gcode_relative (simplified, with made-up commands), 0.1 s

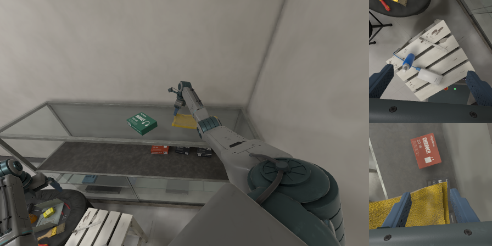R 770 -561 1074, 28 14 -95, 56 -83 4, 58. L 724 239 990, 0 0 -100, 0 -100 0, 110. Camera 121 -59 1617, 58 -52 -62, -67 -75 0

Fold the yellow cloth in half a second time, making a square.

T1 G91 G1 X-0.9 Y-1.9 Z7.2
